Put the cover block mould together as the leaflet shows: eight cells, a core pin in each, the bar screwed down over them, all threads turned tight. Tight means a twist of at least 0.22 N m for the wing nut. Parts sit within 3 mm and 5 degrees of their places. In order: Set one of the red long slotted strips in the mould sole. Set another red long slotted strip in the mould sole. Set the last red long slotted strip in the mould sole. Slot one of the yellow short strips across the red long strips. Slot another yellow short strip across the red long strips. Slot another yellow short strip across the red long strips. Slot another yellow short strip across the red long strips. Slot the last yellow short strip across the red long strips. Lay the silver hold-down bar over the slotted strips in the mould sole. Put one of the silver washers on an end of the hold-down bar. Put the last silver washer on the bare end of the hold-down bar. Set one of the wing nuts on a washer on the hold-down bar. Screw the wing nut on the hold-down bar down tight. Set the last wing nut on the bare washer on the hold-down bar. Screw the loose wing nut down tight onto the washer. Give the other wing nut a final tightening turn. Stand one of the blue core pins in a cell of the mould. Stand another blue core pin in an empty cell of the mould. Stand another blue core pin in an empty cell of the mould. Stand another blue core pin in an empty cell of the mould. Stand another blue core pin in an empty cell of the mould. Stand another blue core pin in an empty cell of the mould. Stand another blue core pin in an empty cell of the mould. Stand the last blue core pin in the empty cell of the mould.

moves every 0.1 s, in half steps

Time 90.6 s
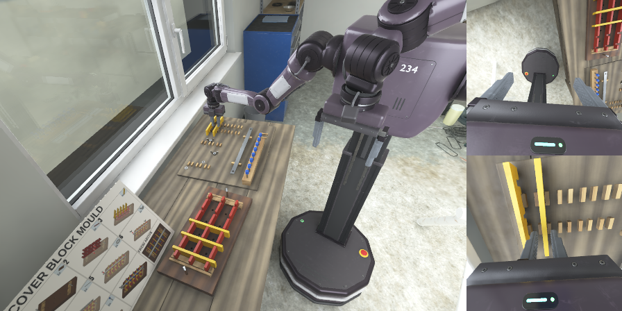C541 R465696545499600500596501471023e530623483 L558591360500600500420500560110e637495359

R504524501
R504512501
hold
hold
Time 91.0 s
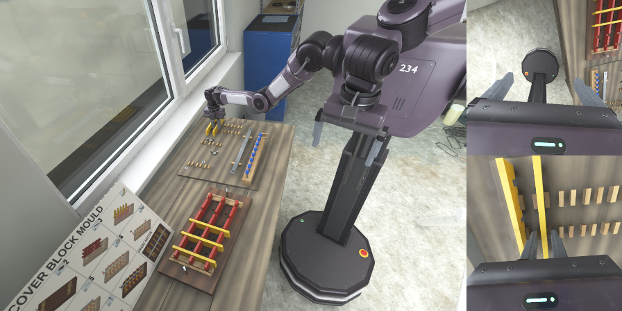C541 R465700545500600500596500471023e529622484 L558591360500600500420500560110e637495359

R502496500500500500477
hold
R502498500
hold
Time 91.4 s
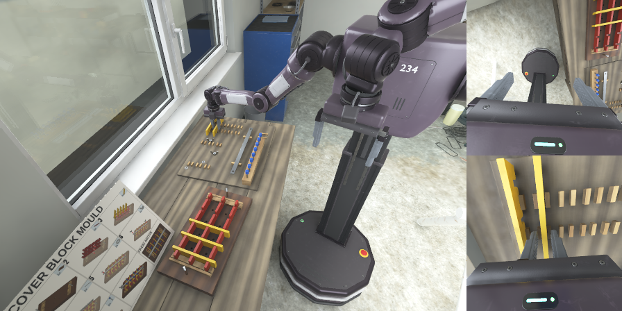C541 R465700545501600500596500471022e529622484 L558591360500600500420500560110e637495359

hold
hold
R502496498
R502484498
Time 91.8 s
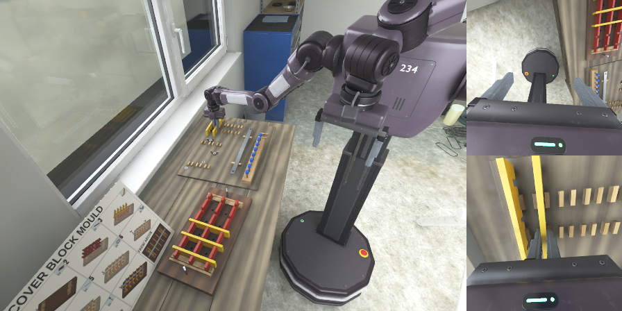C541 R465700545501600500596500471008e529622484 L558591360500600500420500560110e637495359

R503470496
R505458479500494500500
R507452453500488500500
R510460425500480500500
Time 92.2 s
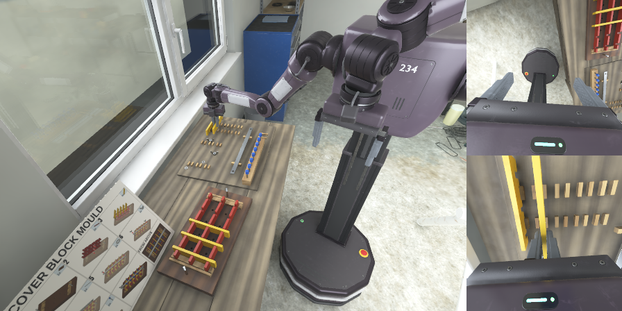C541 R466692540500600501597500476008e533627479 L558591360500600500420500560110e637495359

R511474405498474500500
R512484395498470500500
R512488395498470500500
R510492394498470500500
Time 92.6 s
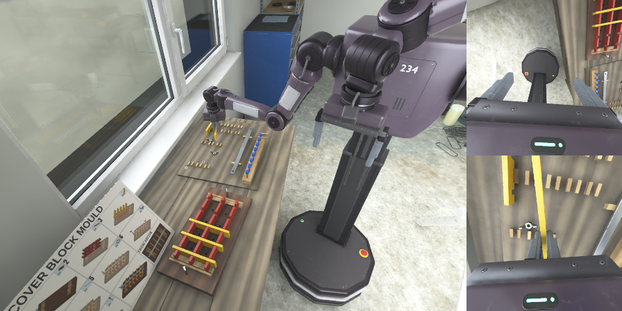C541 R468687517500600501600500497008e542635466 L558591360500600500420500560110e637495360

R510492394498470500500
R512490395500470500500
R512488395500472500500
R512488395498472500500e529508458
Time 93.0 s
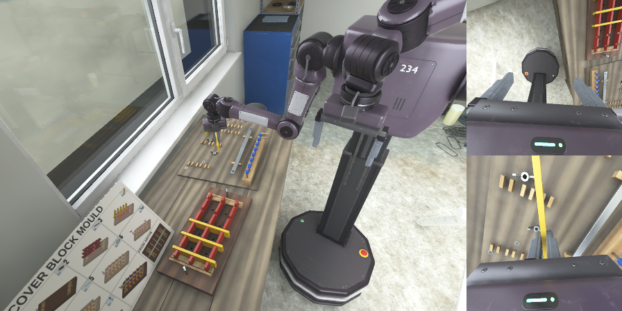C541 R470685494500600501598500519008e552638456 L558591360500600500420500560110e637495360

R512490397498472500500
R512490397498472500500
R512490397498470500500
R512490397500470500500
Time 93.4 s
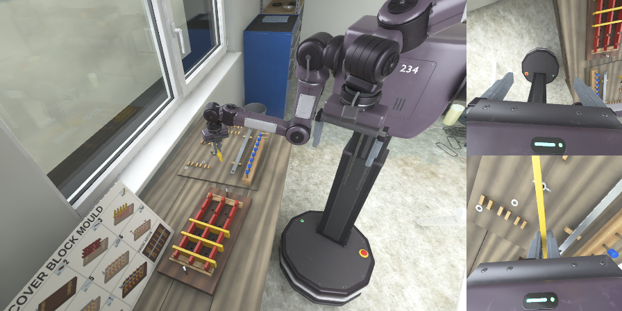C541 R472683471500600500591500541008e559639449 L558591360500600500420500560110e637495360

R510488396500472500500
R510488396498472500500
R512490397498470500500
R512490395500470500500
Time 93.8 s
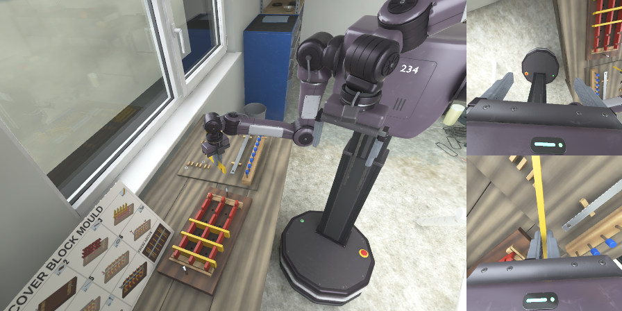C541 R474681447500600500580500560008e563639447 L558591360500600500420500560110e636495360

R512488395500472500500
R512488397498472500500
R510488396498470500500
R510488396498472500500
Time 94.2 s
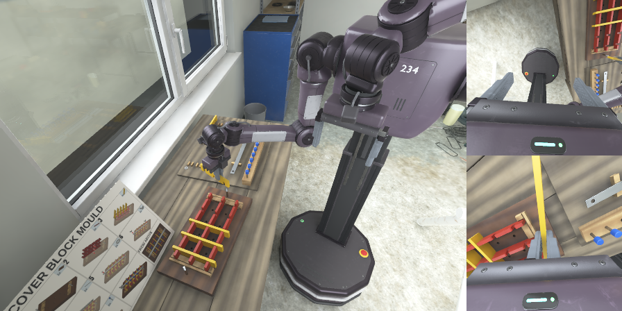C541 R476679424500600501564499576008e562639446 L558591360500600500420500560110e636495360

R512488397500472500500e477496476
R512490395500470500500
R512496399498472500500
R509510414498476500500
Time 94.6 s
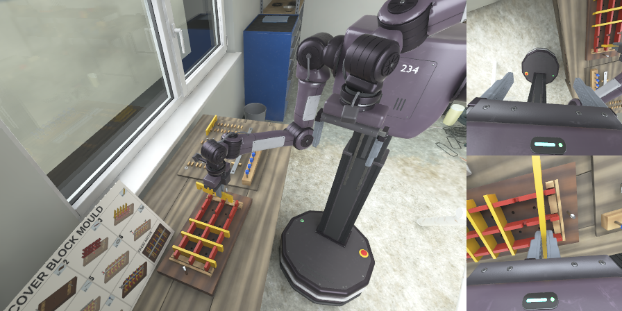C541 R479678401501600501546499589008e557638441 L558591360500600500420500560110e636495360

R509524433498480502500
R507530459498488502500
R505528483
R503518496500498500500
